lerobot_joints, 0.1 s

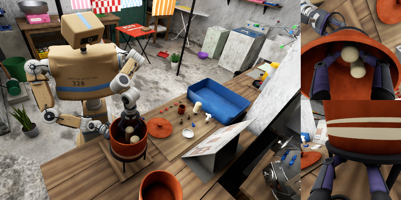R joints 42 -2 -88 71 34 -11 132, 483 162 110, 70 71 4, 71 -70 -2, 0, tips 0 -5 144, 0 9 146. L joints 125 -3 -137 54 -71 54 43, 500 177 218, -1 0 -100, 15 99 0, 41, tips 0 27 145, 0 -30 146. Torso joints 459. Base. Camera 1032 49 907, -70 30 -65, 32 94 9
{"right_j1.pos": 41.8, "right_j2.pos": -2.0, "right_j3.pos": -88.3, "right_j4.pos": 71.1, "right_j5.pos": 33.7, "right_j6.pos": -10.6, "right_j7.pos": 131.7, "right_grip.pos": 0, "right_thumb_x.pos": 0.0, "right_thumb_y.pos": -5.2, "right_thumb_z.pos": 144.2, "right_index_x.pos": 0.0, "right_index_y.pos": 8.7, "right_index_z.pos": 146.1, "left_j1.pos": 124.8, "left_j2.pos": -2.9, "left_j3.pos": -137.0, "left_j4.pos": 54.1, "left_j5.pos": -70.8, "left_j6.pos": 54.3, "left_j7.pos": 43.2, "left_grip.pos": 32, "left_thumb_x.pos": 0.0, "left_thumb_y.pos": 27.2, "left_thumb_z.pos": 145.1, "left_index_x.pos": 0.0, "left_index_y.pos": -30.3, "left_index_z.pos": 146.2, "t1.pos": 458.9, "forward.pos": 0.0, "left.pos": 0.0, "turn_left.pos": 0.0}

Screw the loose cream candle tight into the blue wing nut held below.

{"right_j1.pos": 41.8, "right_j2.pos": -1.9, "right_j3.pos": -88.3, "right_j4.pos": 71.0, "right_j5.pos": 33.7, "right_j6.pos": -10.6, "right_j7.pos": 131.7, "right_grip.pos": 0, "right_thumb_x.pos": 0.0, "right_thumb_y.pos": 19.7, "right_thumb_z.pos": 127.4, "right_index_x.pos": 0.0, "right_index_y.pos": -27.4, "right_index_z.pos": 122.1, "left_j1.pos": 125.5, "left_j2.pos": -2.4, "left_j3.pos": -136.8, "left_j4.pos": 55.8, "left_j5.pos": -69.8, "left_j6.pos": 53.6, "left_j7.pos": 40.7, "left_grip.pos": 21, "left_thumb_x.pos": 0.0, "left_thumb_y.pos": -2.1, "left_thumb_z.pos": 133.5, "left_index_x.pos": 0.0, "left_index_y.pos": 12.4, "left_index_z.pos": 126.5, "t1.pos": 458.9, "forward.pos": 0.0, "left.pos": -0.1, "turn_left.pos": 0.0}
